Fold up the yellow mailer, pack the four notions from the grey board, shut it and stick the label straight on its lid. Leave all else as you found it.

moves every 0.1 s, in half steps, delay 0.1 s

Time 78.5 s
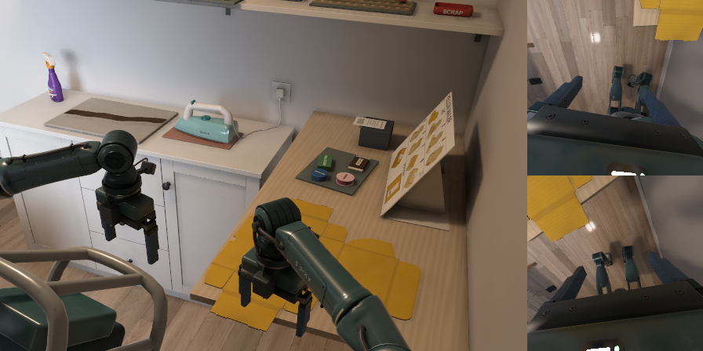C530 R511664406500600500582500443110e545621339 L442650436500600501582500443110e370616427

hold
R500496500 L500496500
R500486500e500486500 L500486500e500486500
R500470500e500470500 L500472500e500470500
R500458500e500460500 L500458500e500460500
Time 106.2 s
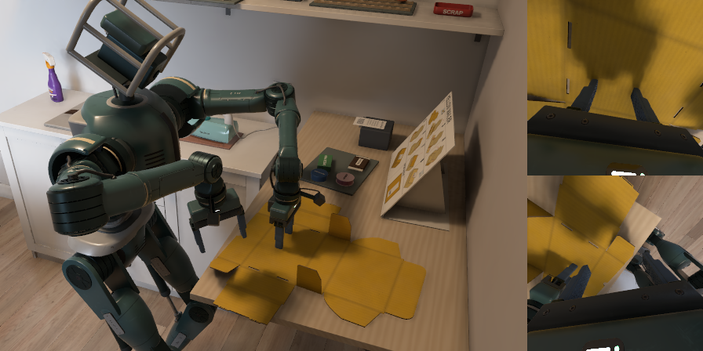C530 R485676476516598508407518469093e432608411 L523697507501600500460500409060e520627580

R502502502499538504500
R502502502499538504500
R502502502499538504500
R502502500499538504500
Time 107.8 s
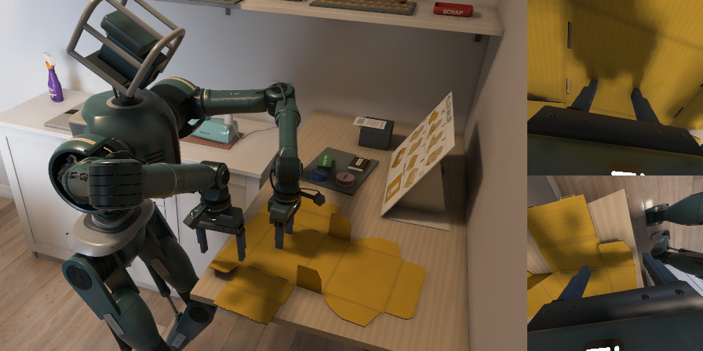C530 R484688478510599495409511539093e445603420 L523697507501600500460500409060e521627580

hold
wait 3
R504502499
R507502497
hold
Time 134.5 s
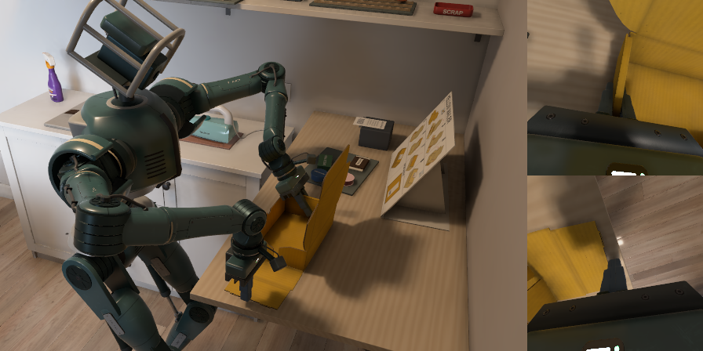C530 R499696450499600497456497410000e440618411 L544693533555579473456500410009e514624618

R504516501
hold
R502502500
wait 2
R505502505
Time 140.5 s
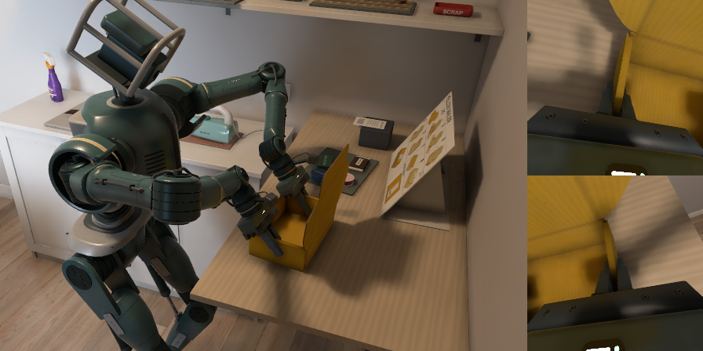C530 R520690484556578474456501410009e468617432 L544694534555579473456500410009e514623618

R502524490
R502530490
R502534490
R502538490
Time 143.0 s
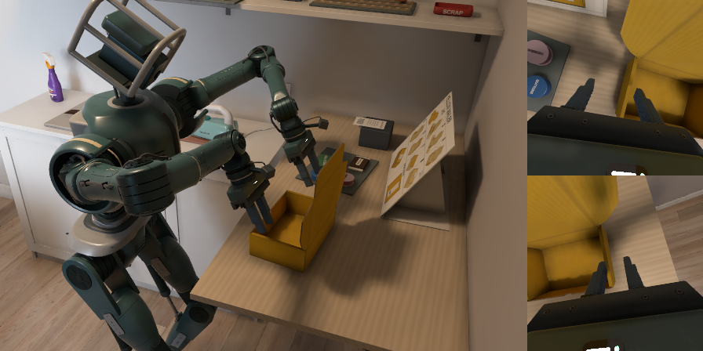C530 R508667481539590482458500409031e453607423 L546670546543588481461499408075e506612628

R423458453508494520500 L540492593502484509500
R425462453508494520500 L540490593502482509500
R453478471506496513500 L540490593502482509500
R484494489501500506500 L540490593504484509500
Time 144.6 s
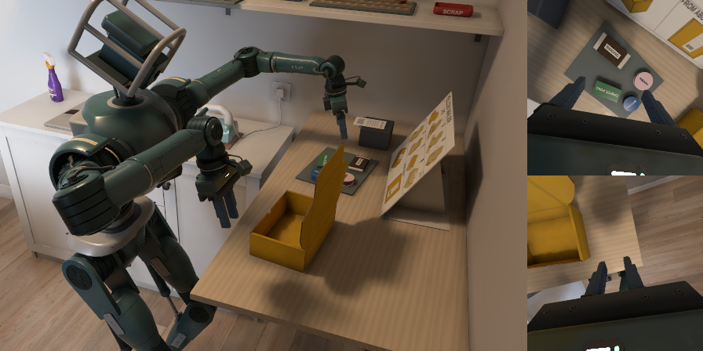C530 R489657469524597490462500407031e434608412 L574662608525597499498500400100e495619644

hold
hold
hold
R498498502
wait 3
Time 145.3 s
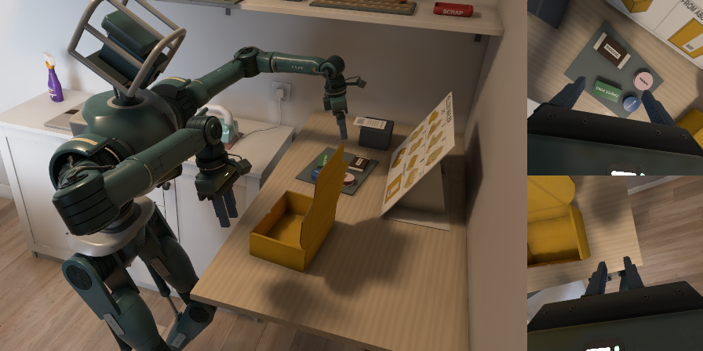C530 R489656470524597490462500407031e434607412 L573662608526597500498500400100e495619644

L497522471500508500480
L495544442500516500500e512500488
L495552430500520500500e517500483
L494550432500520500500e520502481
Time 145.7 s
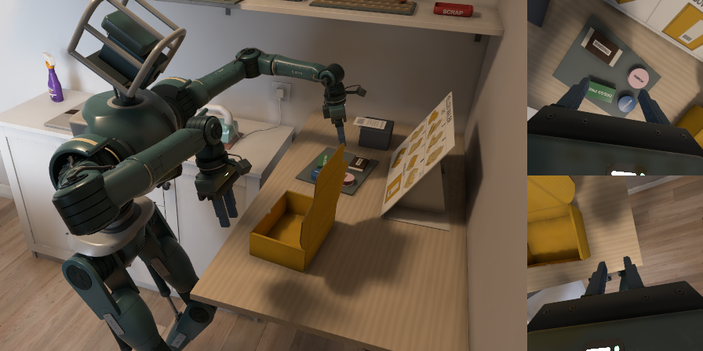C530 R489656470524597490462500407031e434607412 L573668600525597498490500401082e496619643

R500500500 L493548438500518500500
L494540444498516500500
L497528461498512500500
L498514479
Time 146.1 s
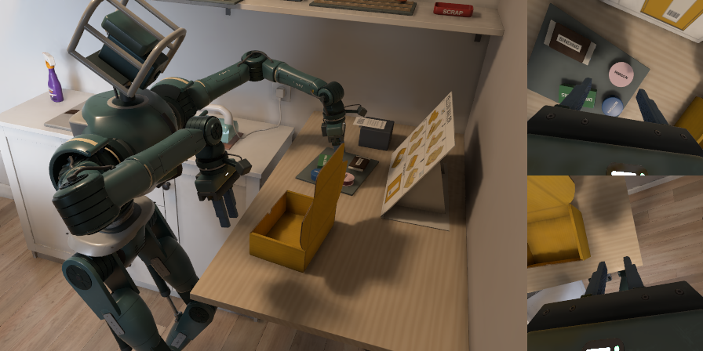C530 R489656470524597490462500407031e434607412 L571678587525597494477500403080e501620639

L499506494500502500500
hold
L500500500
hold
L502506498
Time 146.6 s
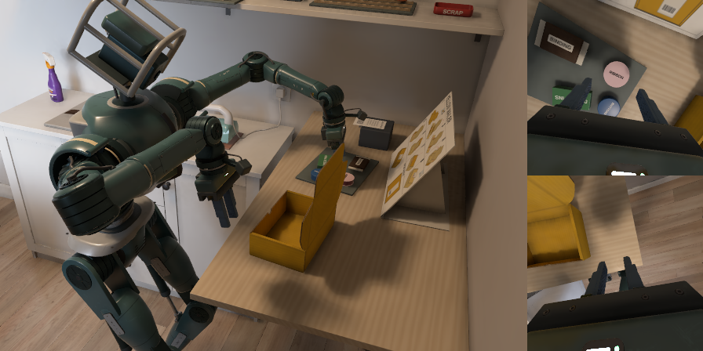C530 R489656470524597490462500407031e434607412 L571679585525597494476500403080e502620638

L519540495
L532574492500500500490
L526576493
L511554496
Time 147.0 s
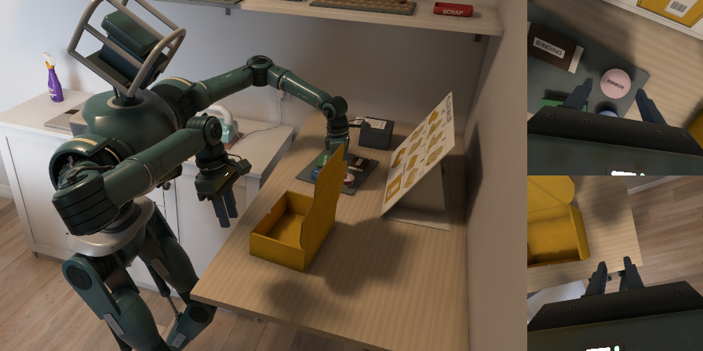C530 R489656469524597490462500407031e434607412 L576690584525597494476500403072e505623635

L502526500
hold
L500502500
L500500500500500500484
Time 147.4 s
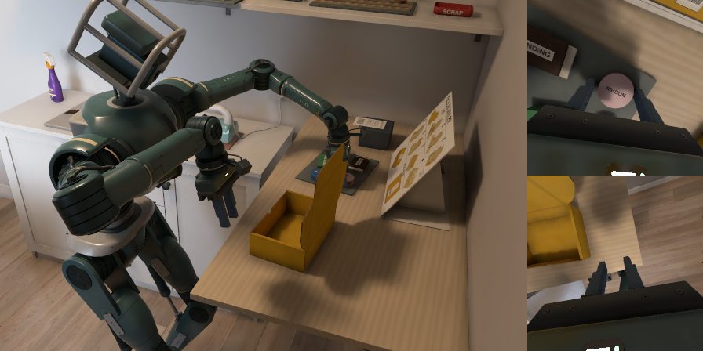C530 R489656470524597490462500407031e434607412 L576695584525597494476500403070e506626633

hold
hold
hold
L500494500500500500495
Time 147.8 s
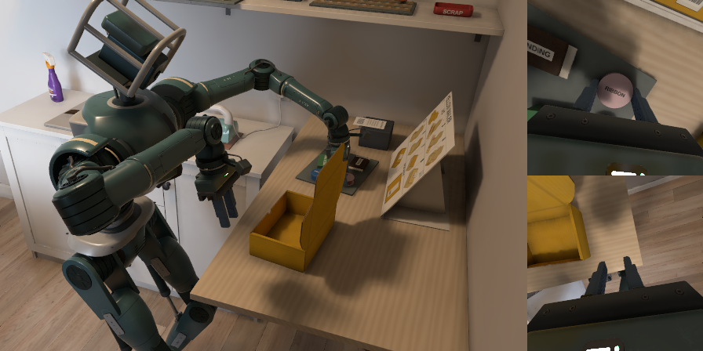C530 R489656470524597490462500407031e434607412 L576695584525597494476500403057e506626633

L498464498e496482501
L497434493e494472501
L484422475500502500500e494466497
L472426454500504500500e497470493
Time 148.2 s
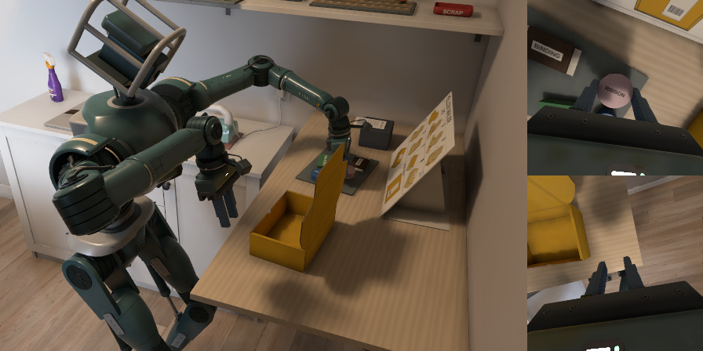C530 R489656470524597490462500407031e434607412 L576685583525597494476500403056e505622634

L460446433500506500500e503474486
L452468420500508500500
L449482413500508500500
L450490409500508502500
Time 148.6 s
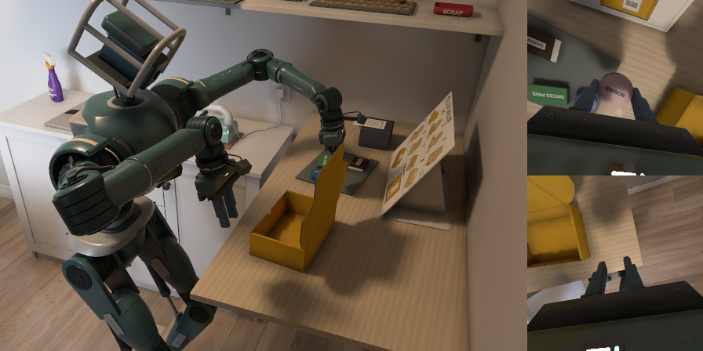C530 R489656470524597490462500407031e434608412 L566675568525597493471500404056e506617631

L454496408500506502500
L454500408500506500500e522480447
Re496494501 L456500408500506500500e521478443
L457498406498506500500e522482439
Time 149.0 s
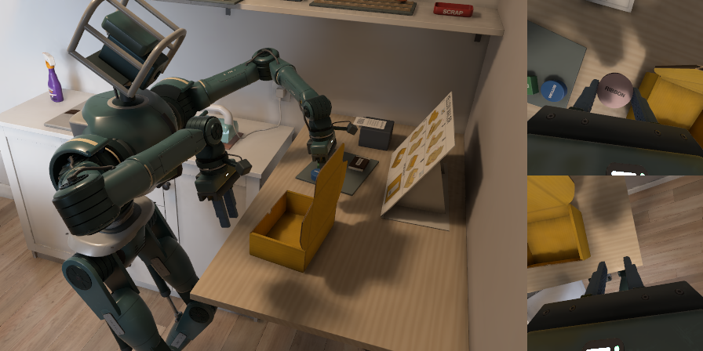C530 R489656470524597490462500407031e434608412 L556674548524597492466501406056e510613621

L457498406498506500500e520486435
L456500408500506500500e517486430
L455502406500506500500e516490426
L457500406500506500500e512492423
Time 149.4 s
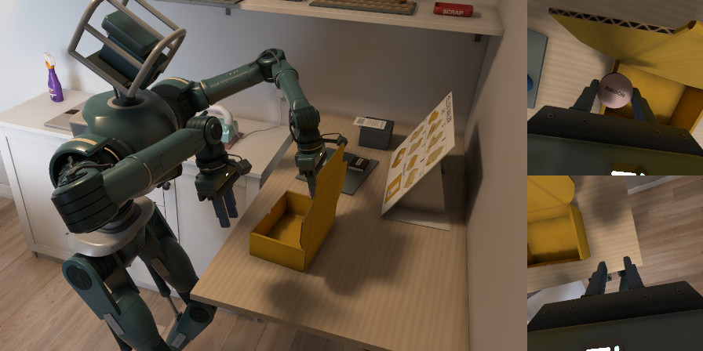C530 R489656470524597490462500407031e434607412 L546674528524597491462501407056e514609607

L456500408500508502500e508492422
L456498408
L459498415498506500500
L465502426
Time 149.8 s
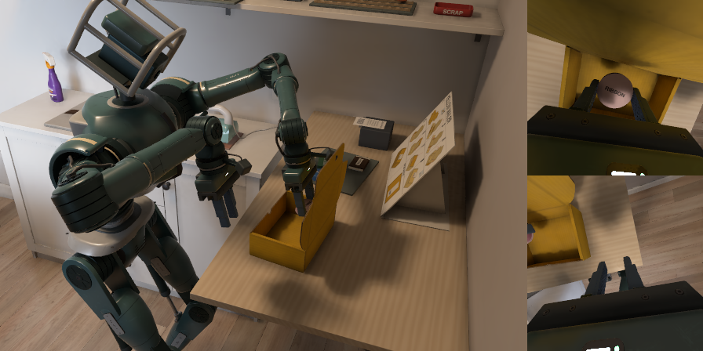C530 R489656470524597490462500407031e434606412 L536674508523597490458500409056e516607589

L475500449498504500500
L487500473
L496500491
L498500498
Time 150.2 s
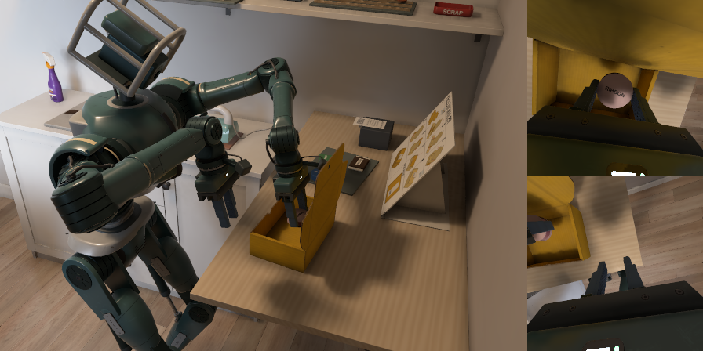C530 R489656469524597490462500407031e434606412 L531674498523597488456500410056e516608579

hold
hold
L509538496500502500500
L516576493
L516590493500502500500
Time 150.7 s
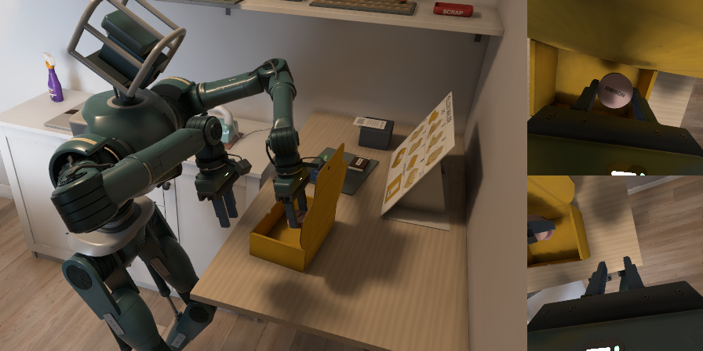C530 R489656470524596490462500407031e434606412 L532677498523597488455500410056e516609578

L511580496e507534483
L506560499
L502538498500500500511
L502518498
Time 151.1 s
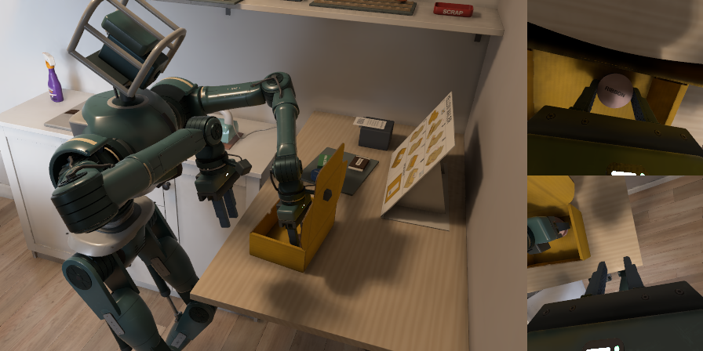C530 R489656469524597490462500407031e434607412 L534694497523597488455500411056e518618574

hold
L500500500
L498494502
L495470503
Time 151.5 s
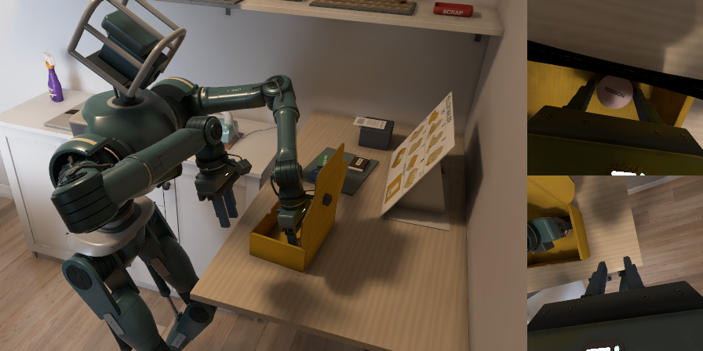C530 R489656470524597490462500407031e434607412 L535696496523597488455500411067e518619574

L491440504
L490416512
L490408522500498500500
L499430549500486500500
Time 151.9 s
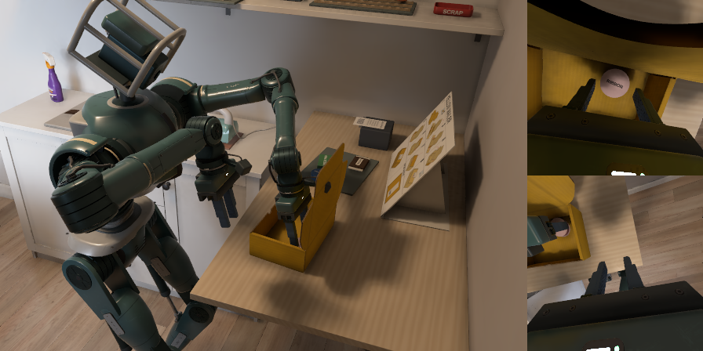C530 R489656469524597490462500407031e434607412 L533685498523597488455500411067e517613577

L510460575502472500500
L519480593502466500500e491476572
L522490602500464500500
L521492604500464500500
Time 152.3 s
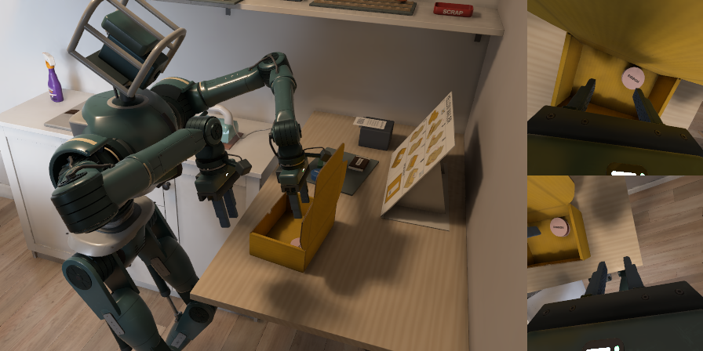C530 R489656470524597490462500407031e434607412 L535674513525597492471500404067e515606590

L523492604502464500500
L523492606502462500500
L523492604502462500500e476498575
L521492604502464500500e472498572
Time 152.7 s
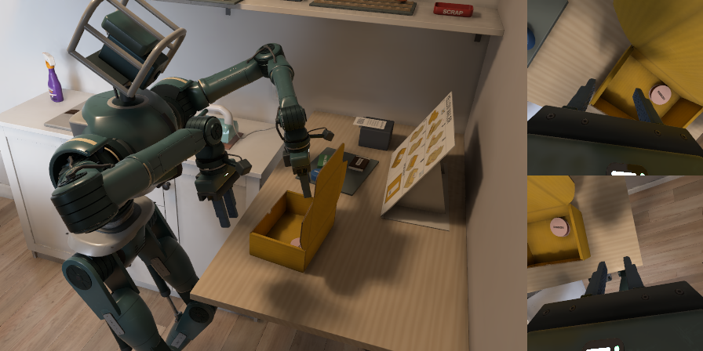C530 R489656469524597490462500407031e434607412 L540672535526597499498500400067e512605608

L521494604502464500510e471504570
L523502604502464500500e471514570
L523510604500464500500e469520565
L522518602500464500500
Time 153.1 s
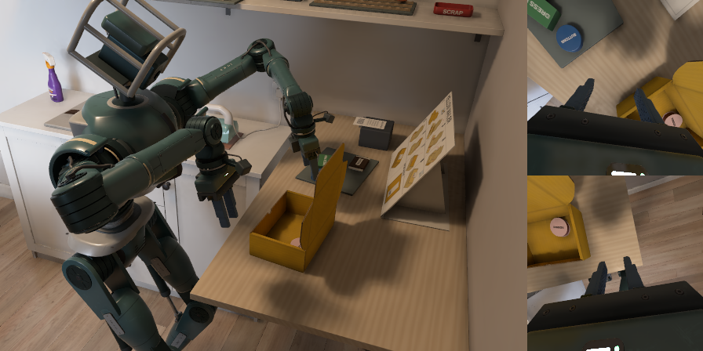C530 R489656469524597490462500407031e434607412 L545671558525597506525500403076e506607624

L518526597502466500500
L520528591502468498500
L516526578502472498500e480538541
L510518555502480500500
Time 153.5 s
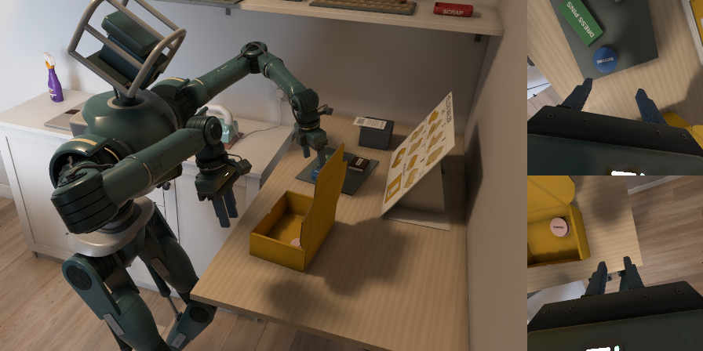C530 R489656470524597490462500407031e434607412 L550676579522597512549500413077e500613636

L507510530500490500500
L504504511500496500500
hold
hold
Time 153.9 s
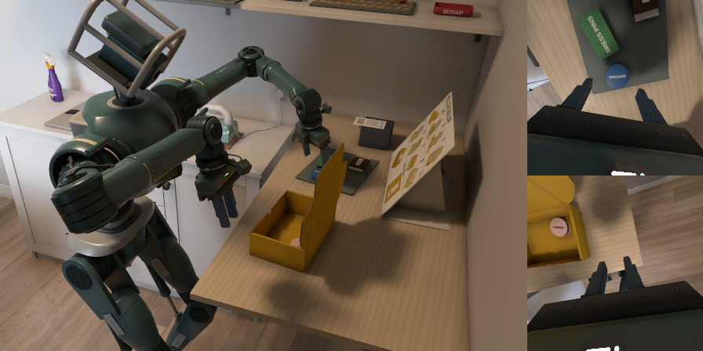C530 R489656469524597490462500407031e434607412 L552679587521597515558500418077e498617640

hold
hold
L515540507
L526578513500500500489
L520578512
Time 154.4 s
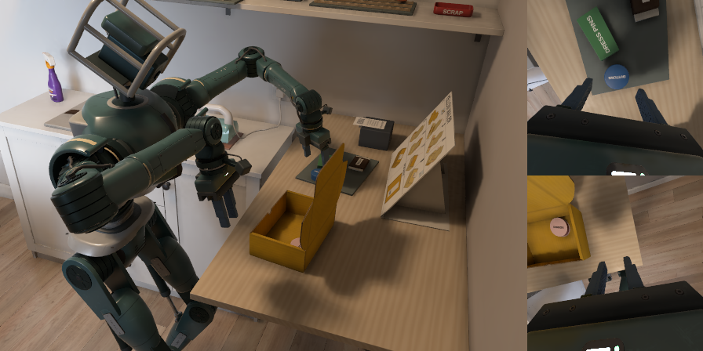C530 R489656469524597490462500407031e434607412 L553682588521597515558500418077e499618640

L507554503e508528500
L500526500e504522503
hold
hold
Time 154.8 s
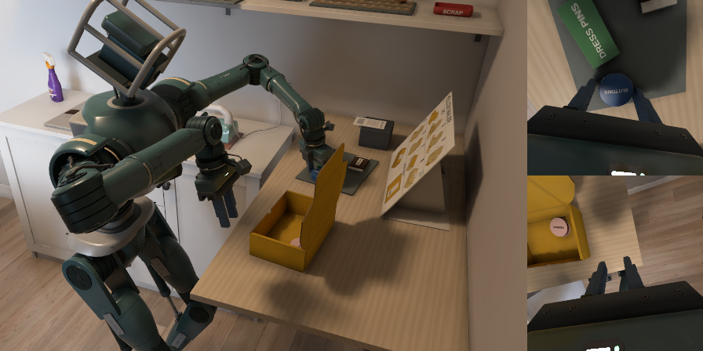C530 R489656469524597490462500407031e434607412 L555695589521597515558500418066e501624639

L500500498500500500485
hold
L500500500
hold
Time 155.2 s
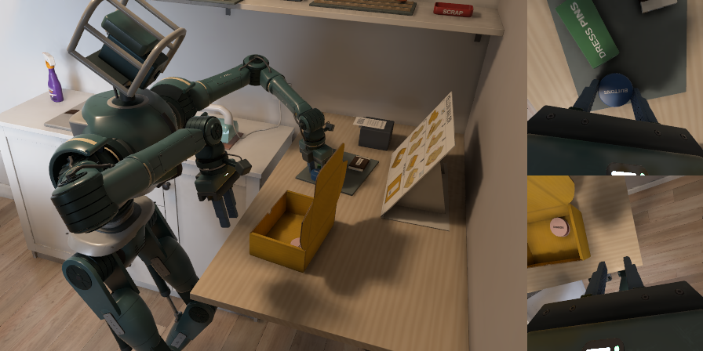C530 R489656469524597490462500407031e434607412 L555695589521597515558500418055e501624639

L500494500
L500464500500500500496
L500432498
L500410492
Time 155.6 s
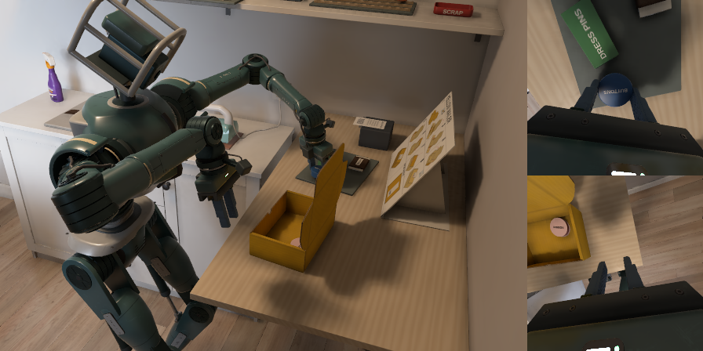C530 R489656470524597490462500407031e434607412 L555690589521597515558500418054e501623640

L497408483500502500500
L494430466500514500500
L489458449500526500500
L486482436500532500500e515478474
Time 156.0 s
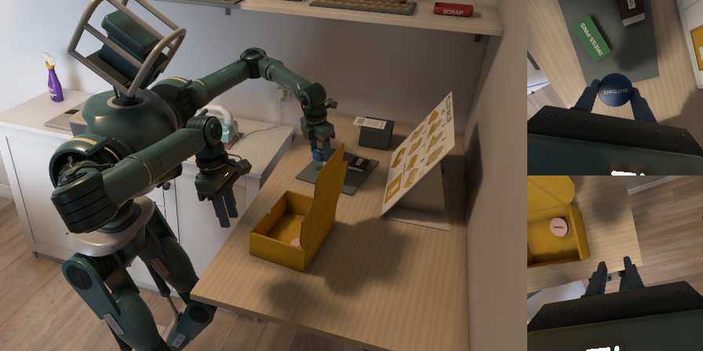C530 R489656470524597490462500407031e434607412 L554673584522597513552500414054e500618639

L483496426500536500500
L482502421500536500500
L481504419500536500500
L481504419498536500500
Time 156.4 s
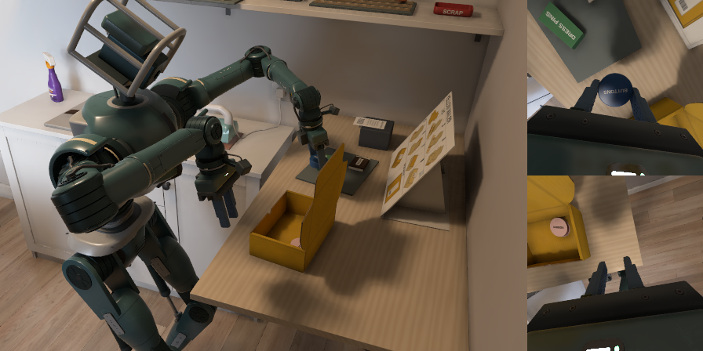C530 R489656469524597490462500407031e434606412 L550672568525597508528501404054e504614632

L481504419498536502500
L481504419500536502500e523488453
L483504419500538500500e522486449
L483502419498536500500
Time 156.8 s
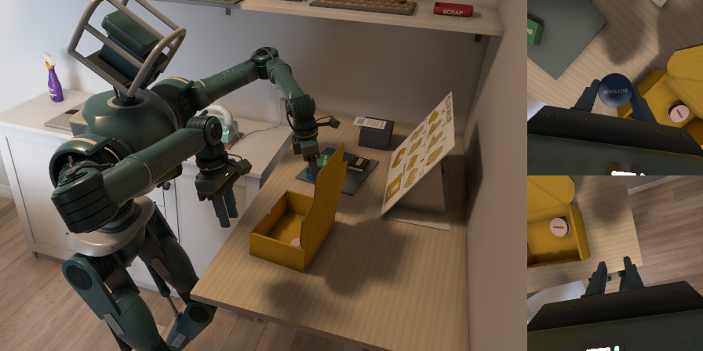C530 R489656470524597490462500407031e434607412 L546673550525597501500501400054e510612622

L481502419498536500500
L481504419498536500500
L482504421500536500500
L483502428500534500500
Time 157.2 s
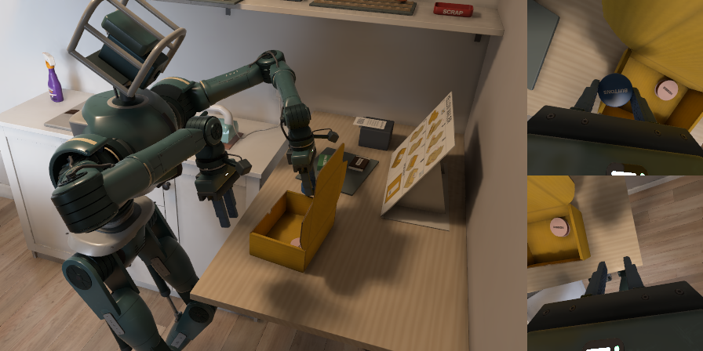C530 R489656470524597490462500407031e434607412 L541673532525597493473500404054e514611611

L484502436498528500500
L490502455498520500500
L494502477500512500500e501496482
hold
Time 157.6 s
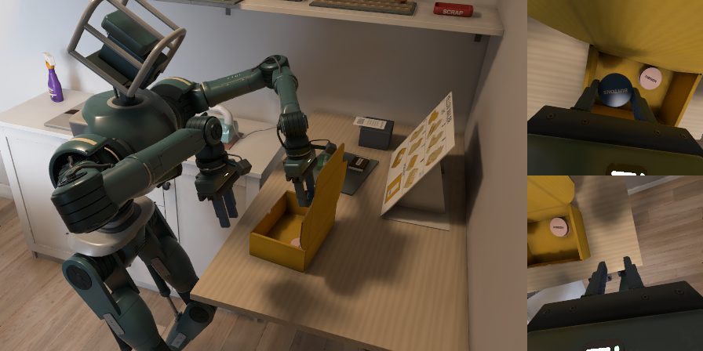C530 R489656469524597490462500407031e434607412 L539674520523597489455500411054e517612601

hold
L500500500
hold
L500506500
L499538506
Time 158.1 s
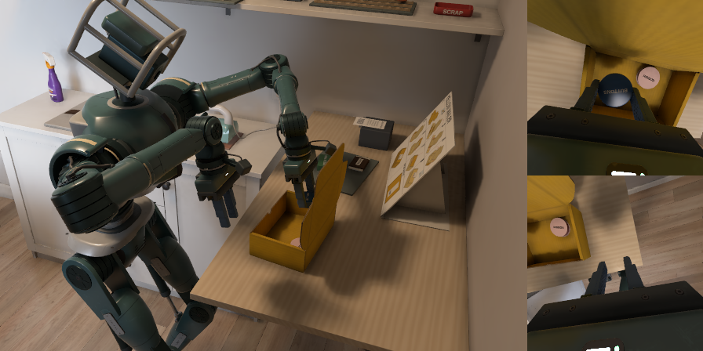C530 R489656469524597490462500407031e434607412 L538674520523597488454500411054e517611600

L496574509500498500500
L497586506
L498582502
L500562500
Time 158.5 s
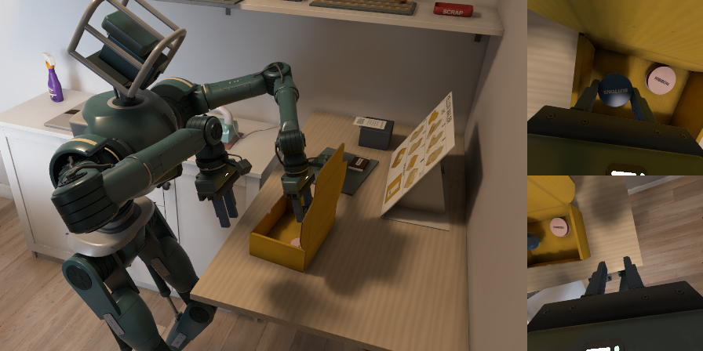C530 R489656470524597490462500407031e434607412 L538689521523597489455500411054e518617600

L500536500500500500511
L500516500
L500506500
hold
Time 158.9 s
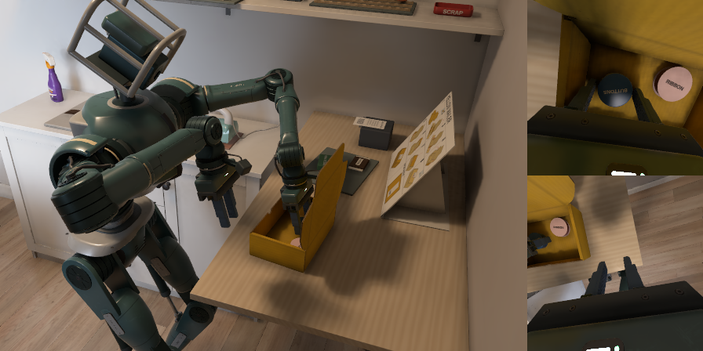C530 R489656470524597490462500407031e434607412 L538696521523597489455500411065e519622599

L500494502
L498468502e495478505
L498438502e491462506
L499414508
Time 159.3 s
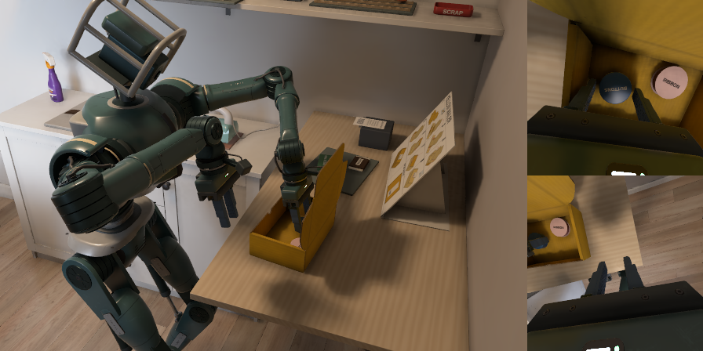C530 R489656470524597490462500407031e434607412 L538692521523597489455500411065e519620599

L500408520
L509430550500496500500
L517462583500494500500
L522482600500492500500
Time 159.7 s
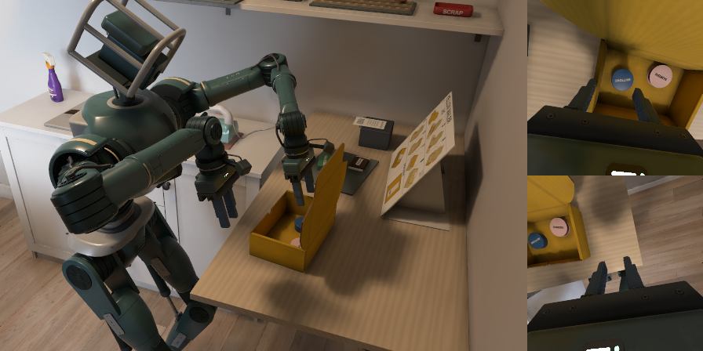C530 R489656469524597490462500407031e434607412 L539675529524597489457500410065e516613606

L523490604500492500500
L524492602500492500500e460510582
L523492604502492500500e457510577
L523492604502490500500e456518573
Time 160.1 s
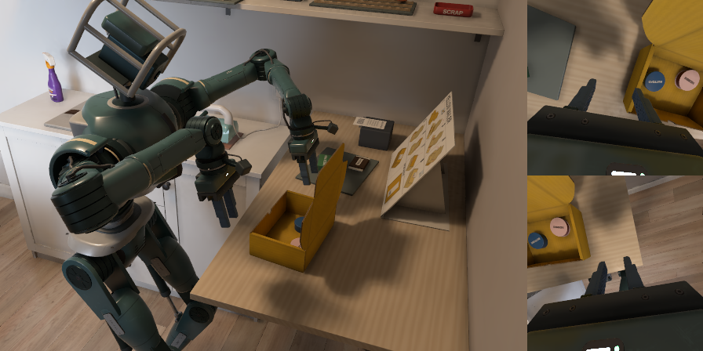C530 R489656469524597490462500407031e434607412 L544673551524596490462500407065e508615626

L523494604500490500500e453522568
L523494604500492500500
L523494604502492500540
L522500602502492500500
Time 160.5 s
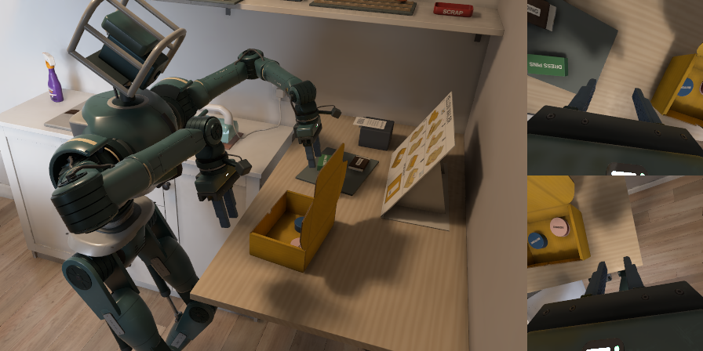C530 R489656470524597490462500407031e434607412 L549671574525597491468500405065e498619641

L524508602500492500500
L522520602500492500500
L522528600500492500500
L520528591502492500500
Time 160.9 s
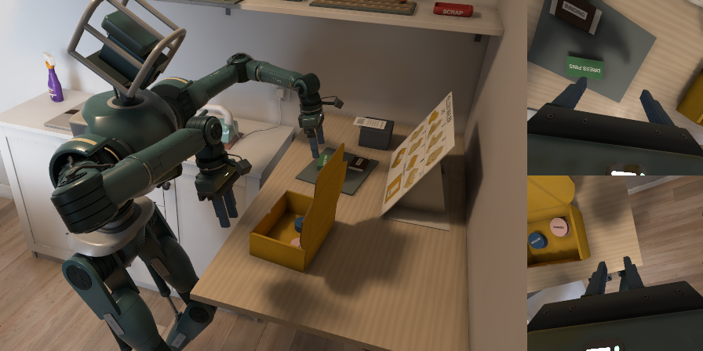C530 R489656470524597490462500407031e434607412 L554674596525597493474499403100e488626651

L516524578502492500500
L512516553
L507510530
L502504511
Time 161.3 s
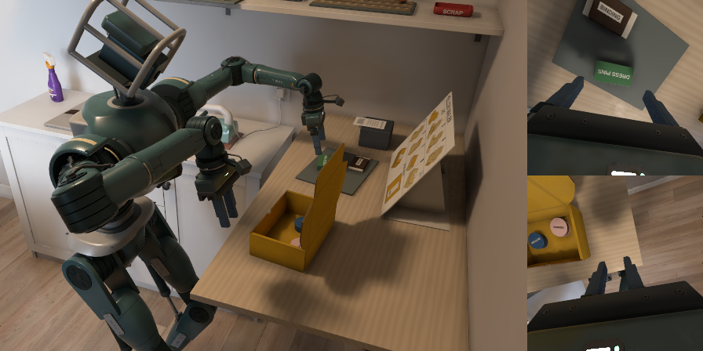C530 R489656470524597490462500407031e434607412 L558679611525597494478500402105e482631656

hold
L500500500
hold
L504506499
L520540493
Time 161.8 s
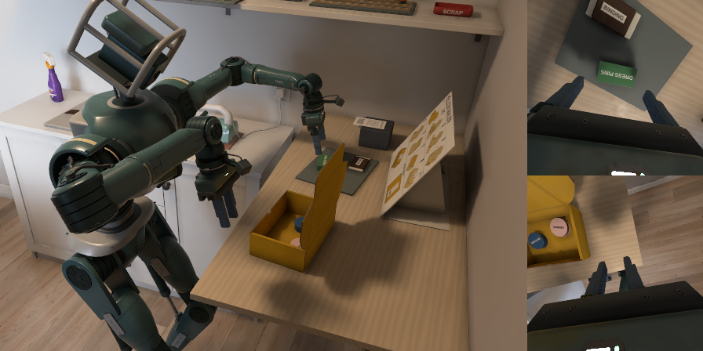C530 R489656470524597490462500407031e434607412 L558679612525597494478500402105e482631656

L534572490500500500490e528492483
L526574493
L511554498
L500530500
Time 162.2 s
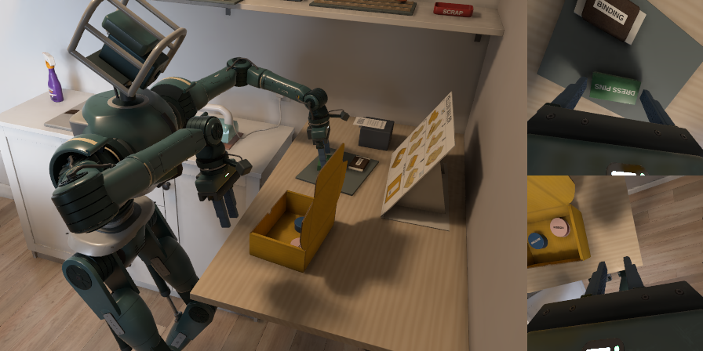C530 R489656469524597490462500407031e434606412 L563692610525597494478500402095e486630653

L500508500
hold
L500500500500500500485
hold
hold
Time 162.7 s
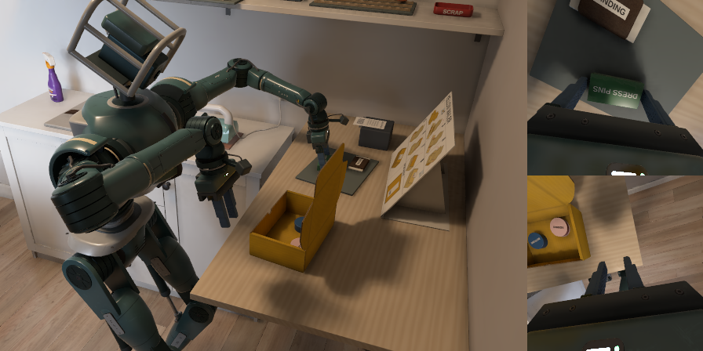C530 R489656470524597490462500407031e434607412 L563695610525597494478500402095e487631653

hold
L500494500
L500466500
L500432498500500500497
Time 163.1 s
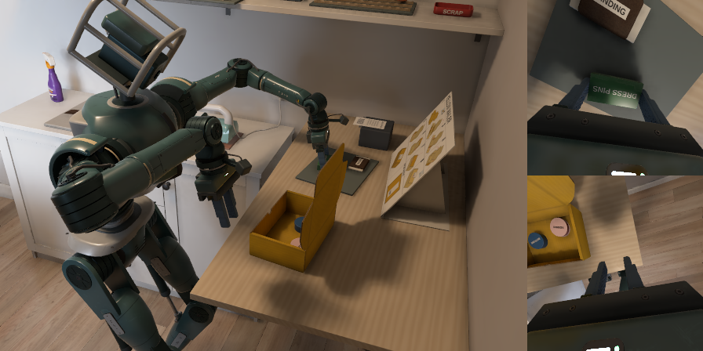C530 R489656470524597490462500407031e434607412 L563694610525597494478500402083e487631653

L497410493
L493406480
L483428452500504500500
L471458425500506500500e515476486
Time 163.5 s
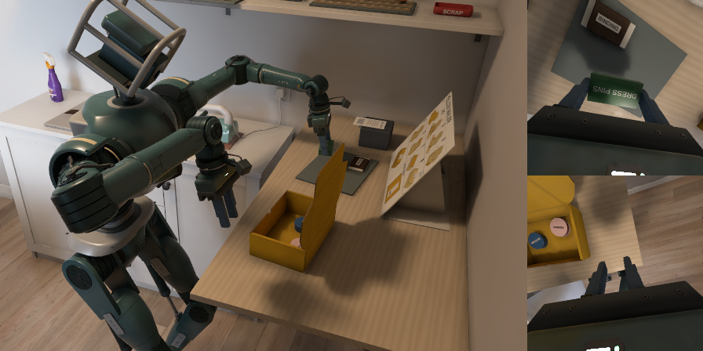C530 R489656470524597490462500407031e434606412 L562677608525597494478500402083e486628653

L464480410500506500500
L463496406500506500500
L463504404500506500500
L463504404500506500500
